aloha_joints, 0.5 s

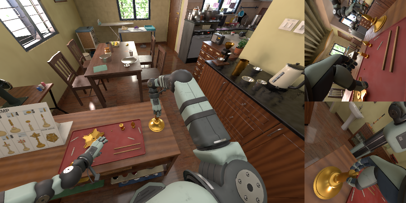R joints 113 10 -9 63 -51 -84 -130, 484 -263 998, 1 0 -100, -97 26 -1, 20, tips 12 23 104, 20 54 105, 5 56 105, -8 34 51. L joints 100 51 35 130 -22 38 -111, 447 111 951, 41 -10 -91, -63 69 -36, 52, tips 13 -7 105, 18 -72 105, 3 -72 105, -10 -72 102. Torso joints 814. Base. Head -27 46. Camera 127 -38 1548, 62 -32 -72, -46 -89 0
[1.740, 0.890, 0.607, 2.275, -0.380, 0.671, -1.945, 0.65, 0.013, -0.007, 0.105, 0.018, -0.072, 0.105, 0.003, -0.072, 0.105, -0.010, -0.072, 0.102, 1.972, 0.180, -0.156, 1.101, -0.885, -1.458, -2.277, 0.25, 0.012, 0.023, 0.104, 0.020, 0.054, 0.105, 0.005, 0.056, 0.105, -0.008, 0.034, 0.051, 0.814, 0.000, 0.000, 0.000, -0.479, 0.799]

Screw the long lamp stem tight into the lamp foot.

[1.740, 0.889, 0.607, 2.272, -0.377, 0.671, -1.940, 0.65, 0.013, -0.007, 0.105, 0.018, -0.072, 0.105, 0.003, -0.072, 0.105, -0.010, -0.073, 0.102, 2.179, 0.457, -0.089, 1.480, -0.597, -0.925, -1.757, 0.06, 0.017, 0.051, 0.093, 0.018, 0.040, 0.100, 0.004, 0.041, 0.099, -0.008, 0.034, 0.048, 0.813, 0.000, 0.000, 0.000, -0.479, 0.799]
